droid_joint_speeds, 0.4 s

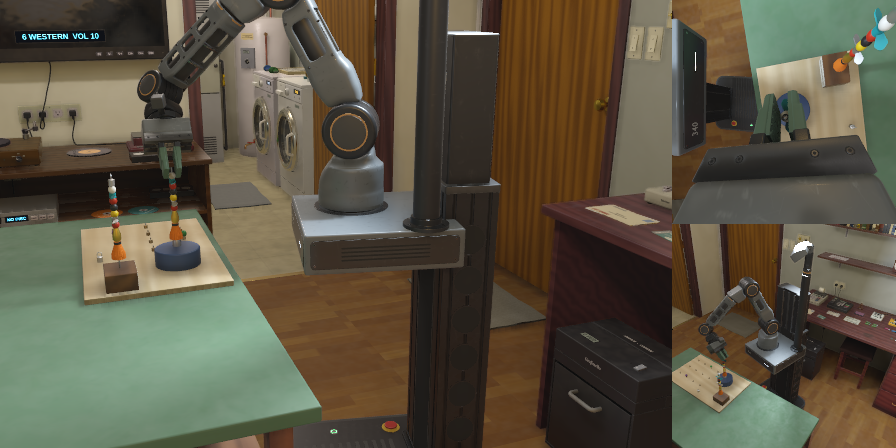R joints 14 19 115 40 72 42, 426 24 216, -13 66 -74, 98 20 1, 13. Torso joints 519. Base. Camera 289 1415 516, -13 -95 -29, -99 14 0

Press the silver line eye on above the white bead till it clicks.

[0.00, 0.00, -0.01, -0.02, 0.01, 0.01, 0.71, 0.000, 0.000, 0.000, 0.000]
